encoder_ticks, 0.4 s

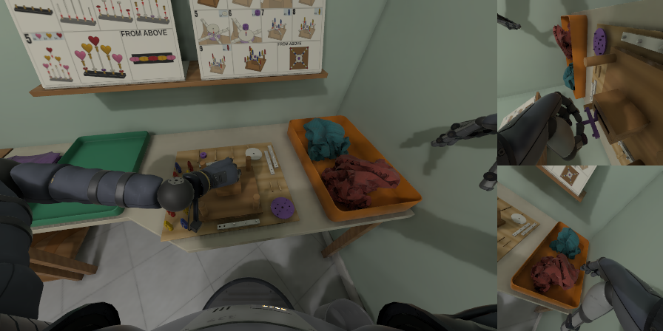R joints -26 76 70 125 88 -98 22, 361 -440 318, 0 0 -100, 100 0 0, 96, tips 15 -12 123, 21 106 124, 4 106 125, -13 107 122, -28 104 102. L joints 82 48 -105 136 5 -56 17, 484 76 139, 82 13 -56, -16 99 -1, 0, tips 17 -38 106, 19 -56 108, 6 -45 65, -10 -43 57, -22 -41 52. Torso joints 641. Base. Head 0 49. Camera 128 0 570, 66 0 -75, 0 -100 0
1750,2911,2839,3469,3050,931,2295,96,15,-12,123,21,106,124,4,106,125,-13,107,122,-28,104,102,2978,2600,852,3601,2110,1409,2246,0,17,-38,106,19,-56,108,6,-45,65,-10,-43,57,-22,-41,52,641,0,0,2048,2048,2604

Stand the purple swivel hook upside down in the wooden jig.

1750,2911,2839,3469,3050,931,2296,96,15,-12,123,21,106,124,4,106,125,-13,107,122,-28,104,102,2957,2598,848,3593,2084,1412,2251,0,17,-41,105,20,-52,106,6,-45,65,-10,-43,57,-22,-41,53,641,0,0,2048,2048,2604
